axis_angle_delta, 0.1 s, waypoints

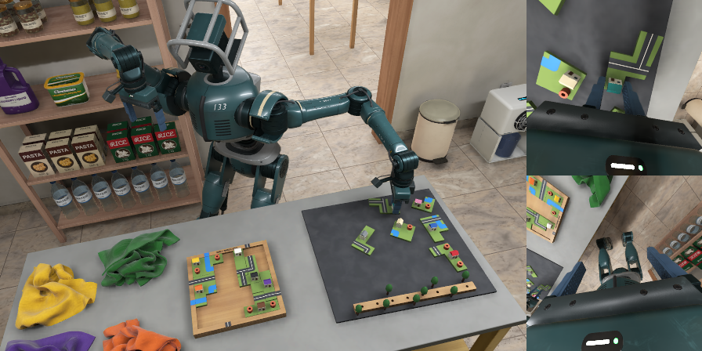R 350 -42 405, 0 0 -100, 0 -100 0, 110. L 18 672 32, 0 0 -100, -92 -40 0, 32. Base. Camera 1008 798 1090, -60 -40 -69, -49 87 -8

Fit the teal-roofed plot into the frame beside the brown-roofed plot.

right position: 0.0 0.0 0.1
left position: 0.0 0.0 0.0; rotation: 0.40 0.92 0.01 0.5; gripper: 0.0
base: 0.0 0.0 0.1
